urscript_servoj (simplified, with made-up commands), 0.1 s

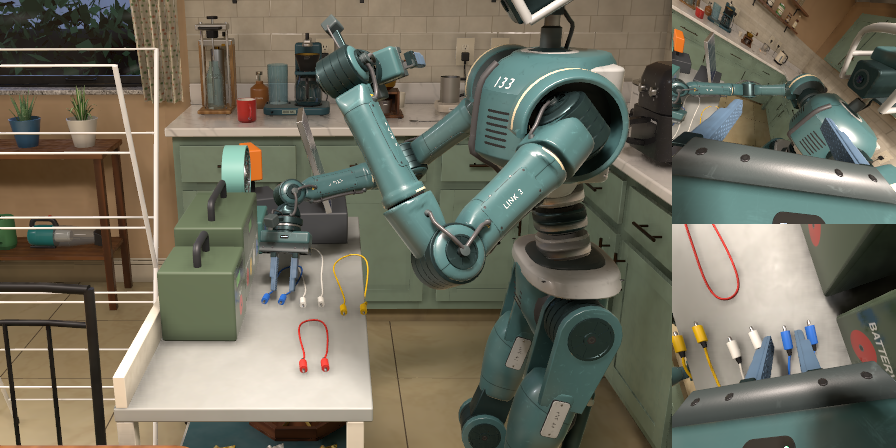R joints 42 28 -49 67 -108 70 -62, 537 -149 839, 6 46 -88, 99 -13 0, 30. L joints 51 34 -10 110 -44 88 -9, 334 120 1335, -37 -92 -13, -88 30 38, 110. Torso joints 489. Base. Camera 424 1393 1494, 0 -95 -31, -100 1 0
right: servoj([0.7361, 0.4832, -0.8521, 1.1635, -1.8862, 1.2289, -1.0881])
right: rq_move(185)
left: servoj([0.8851, 0.5941, -0.1700, 1.9223, -0.7723, 1.5392, -0.1568])
left: rq_move(0)
set_torso([0.489])
set_base([0.000, 0.000, 0.0000])

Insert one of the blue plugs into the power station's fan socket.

right: servoj([0.7376, 0.4821, -0.8513, 1.1559, -1.8865, 1.2260, -1.0876])
